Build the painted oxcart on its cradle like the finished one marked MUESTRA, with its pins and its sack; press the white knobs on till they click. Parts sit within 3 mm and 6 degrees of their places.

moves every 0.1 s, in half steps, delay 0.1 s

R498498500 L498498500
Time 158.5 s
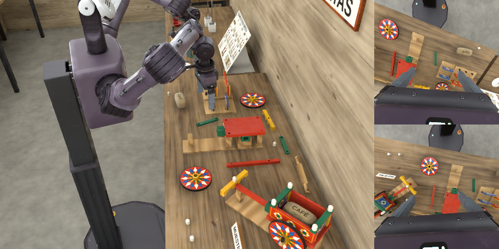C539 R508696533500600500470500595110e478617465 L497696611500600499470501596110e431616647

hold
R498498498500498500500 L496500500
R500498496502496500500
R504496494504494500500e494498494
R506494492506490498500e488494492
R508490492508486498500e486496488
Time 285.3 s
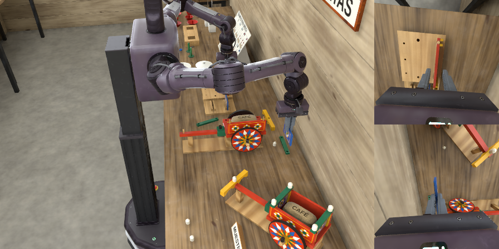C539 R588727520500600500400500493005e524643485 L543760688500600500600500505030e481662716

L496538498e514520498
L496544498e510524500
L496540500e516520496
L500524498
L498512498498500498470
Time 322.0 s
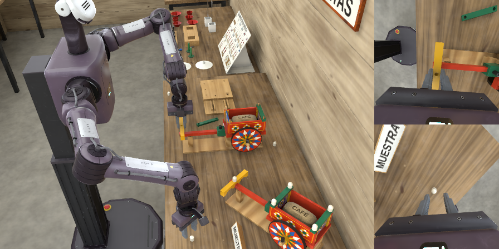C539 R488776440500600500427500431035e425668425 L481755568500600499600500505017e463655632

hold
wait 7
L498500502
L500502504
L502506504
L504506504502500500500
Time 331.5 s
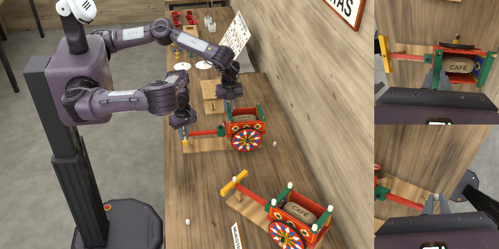C539 R485751543500600500416500446015e471652476 L535738571500600500600500505017e467654602

hold
L494498502
R496500500 L492498502
L492498504
hold
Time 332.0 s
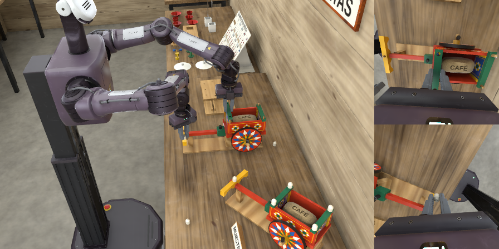C539 R484751543500600500416500446015e471653476 L534738571500600500600500505017e467653603

R498498500
hold
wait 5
L494500502
L494504502
L494508504
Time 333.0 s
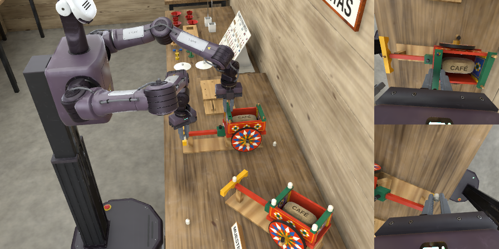C539 R484751543500600500416500446015e471652476 L534738571500600500600500505017e467653603

L494510504
L494510504
L494508502
L494508500
L494508500
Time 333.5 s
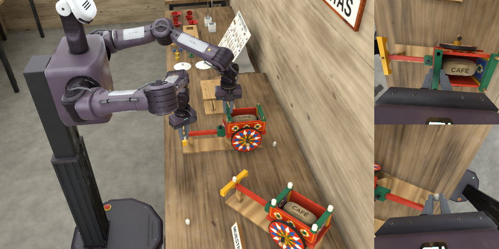C539 R484751543500600500416500446015e471652476 L534741572500600500600500505017e467654604

L496508502
L496508502
L494510502
L494510502
L496508502
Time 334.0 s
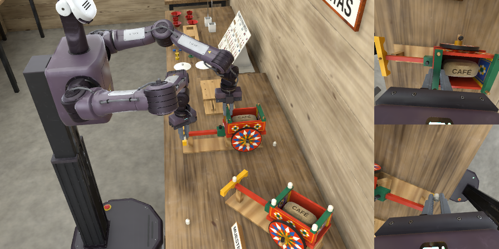C539 R484751543500600500416500446015e471652476 L534744572500600500600500505017e467656604

L496504502
hold
hold
L494498502502498500515
hold
L496498502500500500500
